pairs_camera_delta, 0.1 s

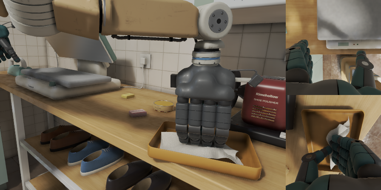R 146 101 489, 4 95 30, -32 29 -90, 0, tips 0 -17 179, 43 5 182, 14 5 182, -14 5 182, -43 5 182. L -753 -216 1114, 23 82 52, 76 18 -63, 156, tips 0 97 180, 43 -93 183, 14 -93 183, -14 -93 183, -43 -93 183. Camera 1115, 3 -97 -24

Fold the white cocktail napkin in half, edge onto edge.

R: position x=+2 y=-1 z=+6 rotation rx=+1.0 ry=-0.4 rz=-0.4 thumb thumb_x=+0 thumb_y=+4 thumb_z=-2 index index_x=+0 index_y=-2 index_z=-1 middle middle_x=+0 middle_y=-2 middle_z=-1 ring ring_x=+0 ring_y=-2 ring_z=-1 little little_x=+0 little_y=-2 little_z=-1 | L: position x=+0 y=+0 z=+0
